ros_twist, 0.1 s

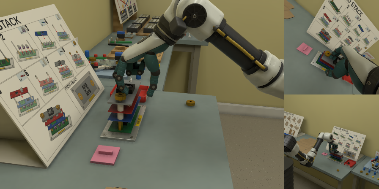R 620 -260 108, 0 0 -100, 99 -15 0, 43, tips 15 18 125, 23 74 125, 6 76 125, -10 41 66, -22 39 59. Base. Camera 613 376 372, -1 -92 -40, -100 -1 3

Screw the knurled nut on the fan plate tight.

twist: {linear: {x: -0.012, y: 0.027, z: -0.004}, angular: {x: 0.00, y: 0.00, z: 0.00}}
gripper: {position: 0.040}
thumb: {thumb_x: 0.000, thumb_y: 0.000, thumb_z: 0.000}
index: {index_x: -0.003, index_y: 0.014, index_z: 0.003}
middle: {middle_x: 0.000, middle_y: 0.000, middle_z: 0.000}
ring: {ring_x: 0.000, ring_y: 0.000, ring_z: 0.000}
little: {little_x: 0.000, little_y: 0.000, little_z: 0.000}
cmd_vel: {linear: {x: 0.000, y: 0.000}, angular: {z: 0.00}}
